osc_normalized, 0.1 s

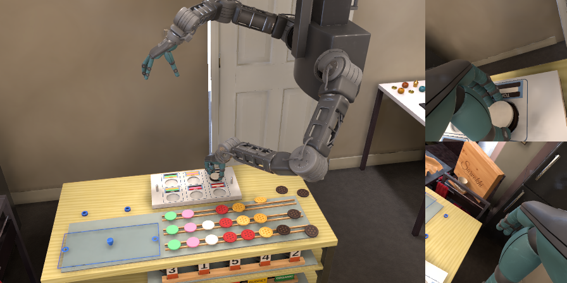R 637 -9 488, 0 0 -100, 100 0 0, 96, tips 15 -12 123, 21 106 124, 4 106 125, -13 107 122. L 441 60 39, 1 1 -100, -49 87 0, 40, tips 15 -19 124, 24 -74 126, 6 -74 125, -10 -41 61. Base. Camera 674 1425 1095, -13 -83 -54, -99 16 -1

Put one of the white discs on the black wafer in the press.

[0.000, 0.000, 0.000, 0.000, 0.000, 0.000, -1.00, 0.000, 0.000, 0.000, 0.000, 0.000, 0.000, 0.000, 0.000, 0.000, 0.000, 0.000, 0.000, -0.004, 0.001, 0.000, 0.000, 0.000, 0.000, 0.47, 0.003, 0.017, 0.004, 0.000, 0.000, 0.000, 0.000, 0.000, 0.000, 0.000, 0.000, 0.000, 0.000, 0.000, 0.000]
